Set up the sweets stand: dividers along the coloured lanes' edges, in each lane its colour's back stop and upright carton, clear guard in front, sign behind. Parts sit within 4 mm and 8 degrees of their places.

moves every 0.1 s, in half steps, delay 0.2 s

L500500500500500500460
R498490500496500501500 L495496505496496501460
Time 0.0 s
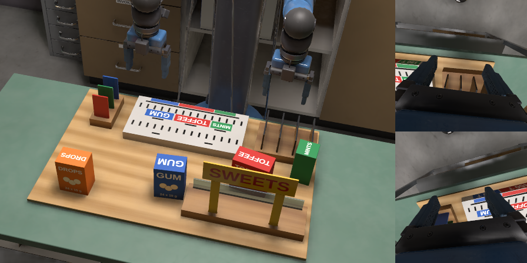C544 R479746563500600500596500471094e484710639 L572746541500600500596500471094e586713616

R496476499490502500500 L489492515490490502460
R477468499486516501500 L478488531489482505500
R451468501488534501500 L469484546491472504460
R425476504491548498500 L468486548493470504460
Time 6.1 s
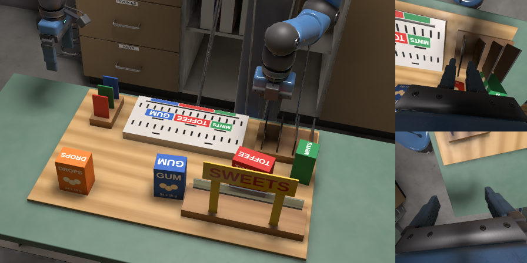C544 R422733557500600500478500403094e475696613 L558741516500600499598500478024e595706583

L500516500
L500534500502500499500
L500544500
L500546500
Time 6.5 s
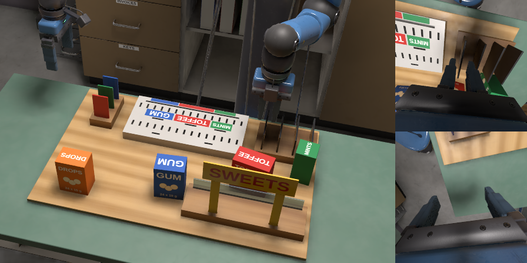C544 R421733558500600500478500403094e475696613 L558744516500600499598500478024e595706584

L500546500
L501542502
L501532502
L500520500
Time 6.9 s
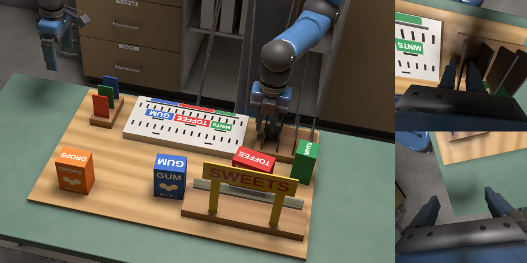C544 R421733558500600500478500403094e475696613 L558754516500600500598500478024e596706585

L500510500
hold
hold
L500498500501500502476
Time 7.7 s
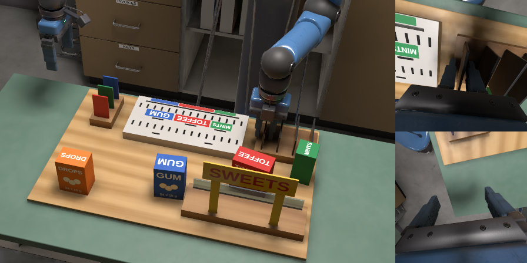C544 R421733558500600500478500403094e475696613 L558757516499600500598501478013e596706586

hold
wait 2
L500484500
L500468500
L500446500
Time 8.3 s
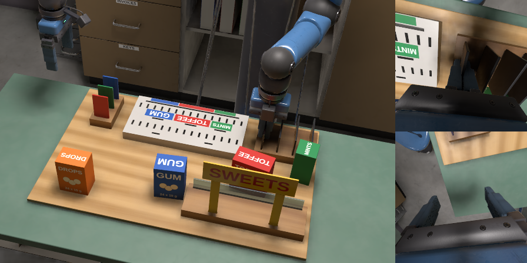C544 R421733558500600500478500403094e475696613 L558757516500600500598500478007e596706586

L495430503
L477432506498500501500
L454448510496500502500
L426472516
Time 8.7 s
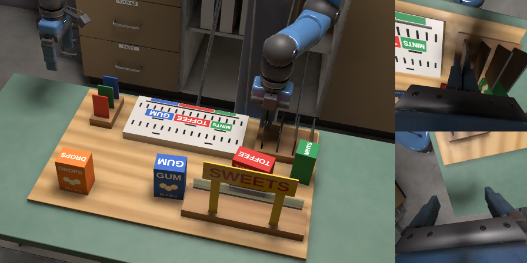C544 R422733558500600500478500403094e475696613 L556744516499600499598501478007e595706583

L406492521503500501500
L395506522504500500500
L391510521504500498500
L392512523
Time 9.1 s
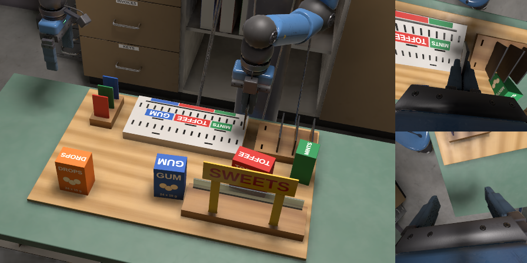C544 R422733558500600500478500403094e475696613 L539739520499600499598501478007e587704578

L392512523
L392512523
L392510523
L392512523
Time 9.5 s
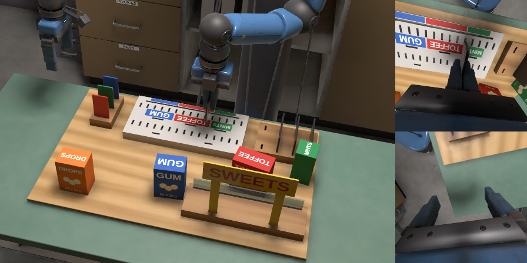C544 R421733557500600500478500403094e475696613 L515742525500600500598500478007e574701572

L394512522
L400512522
L410512519
L432516514
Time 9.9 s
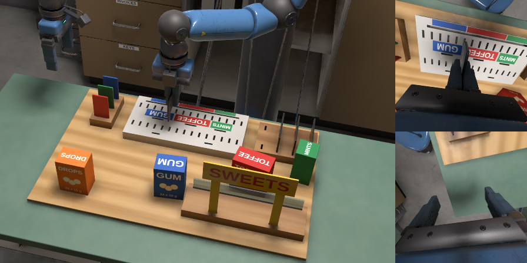C544 R421733558500600500478500403094e475696613 L492744530500600500598500478007e559694569

L456518509
L479518503
L496514500
L502508499
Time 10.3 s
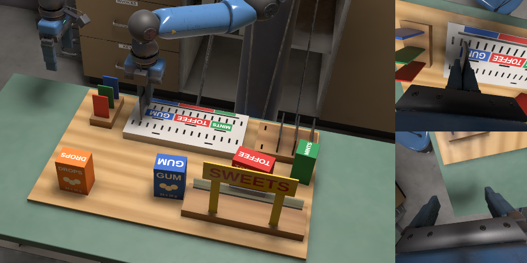C544 R421733558500600500478500403094e475696613 L478748533500600500598500478007e550689567

hold
L500500500
hold
hold
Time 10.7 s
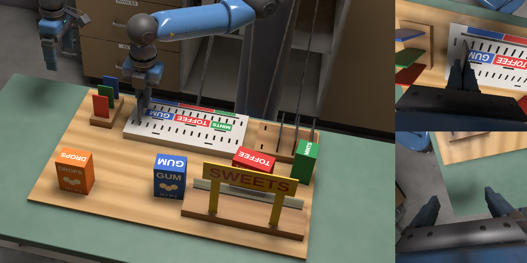C544 R422733557500600500478500403094e475696613 L478750533500600500598500478007e551689567

L501504502
L501508502
L503510501
L500510500
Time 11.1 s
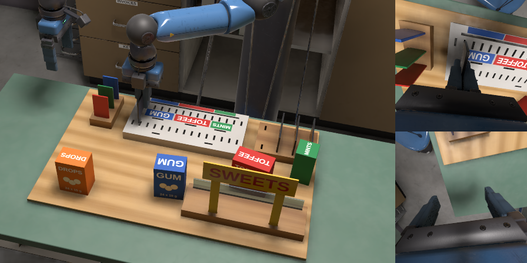C544 R421733558500600500478500403094e475696613 L478751533500600500598500478007e551689568

L500510500
L500510500
L500510500
L500510500
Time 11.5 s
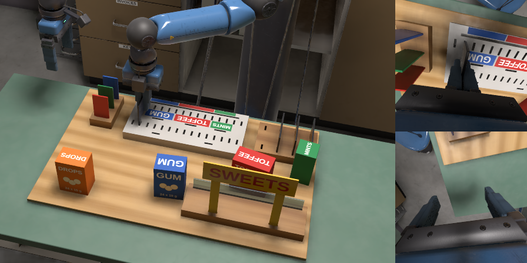C544 R421733558500600500478500403094e475696613 L478753533500600500598500478007e550689567

L500508500
L501510502
L501510502
L500510500
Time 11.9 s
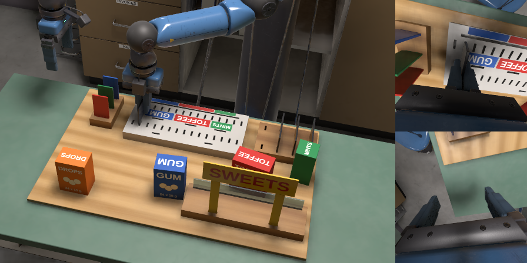C544 R421733557500600500478500403094e475696613 L478755533500600500598500478007e550688567

hold
hold
hold
L501500502500500500513
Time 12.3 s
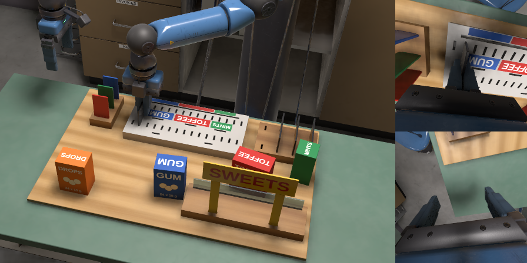C544 R421733557500600500478500403094e475696613 L478757533500600500598500478007e550688567

hold
hold
hold
hold
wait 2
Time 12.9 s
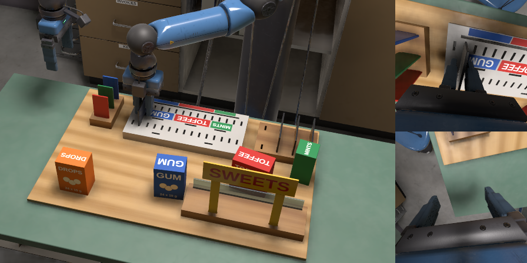C544 R421733558500600500478500403094e475696613 L478757533500600500598500478020e550688567

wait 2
L500482500
L500462500
L500442500
L506430499500500500504
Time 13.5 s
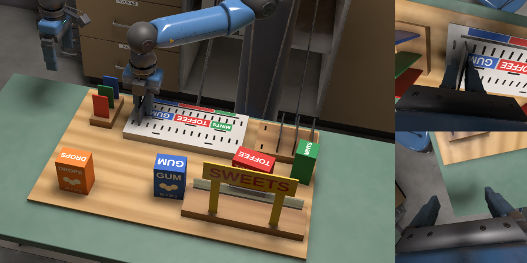C544 R421733557500600500478500403094e475696613 L478753533500600500598500478020e550689568

L526438495
L552456489
L584474481
L607488475
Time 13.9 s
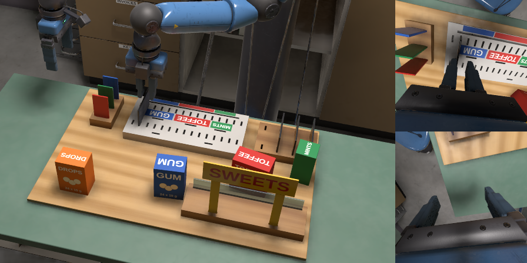C544 R421733558500600500478500403094e475696613 L484740532499600500598501478024e555692568

L618496474
L620498474
L618498474
L618498474499500498500
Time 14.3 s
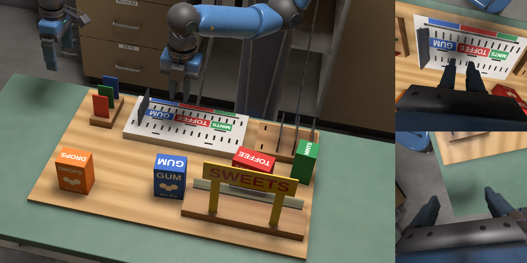C544 R422733557500600500478500403094e475696613 L508738526499600500598501478024e572700571

L618498474496500500500
L618498474495500503500
L617500473496500502500
L617500473496500500500
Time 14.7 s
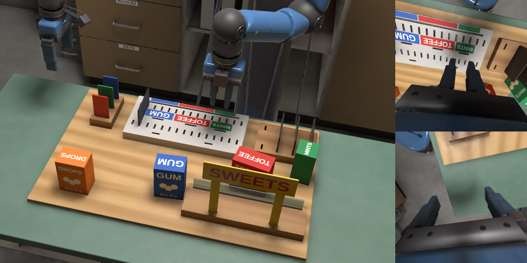C544 R421733558500600500478500403094e475696613 L534737521498600498598502478024e587704578

L612500475
L604504477
L584508481500500496500
L562512487502500495500
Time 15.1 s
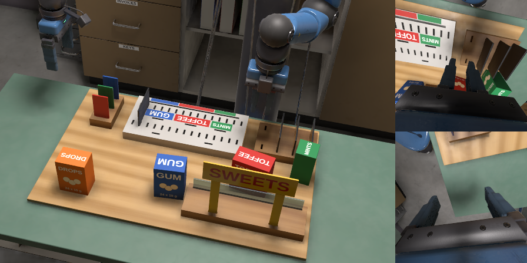C544 R422733558500600500478500403094e475696613 L558737516497600496598502478024e595706584

L539514493505500496500
L518514496
L505508497
L503504501502500499500
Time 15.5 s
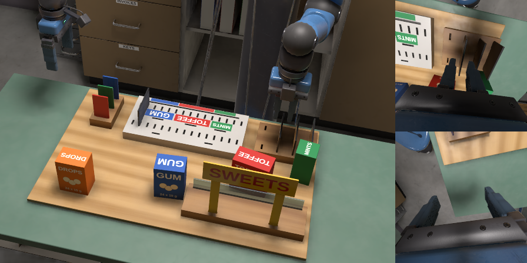C544 R421733558500600500478500403094e475696613 L567740514499600499598501478024e597706585

hold
hold
L500514500
L499532498
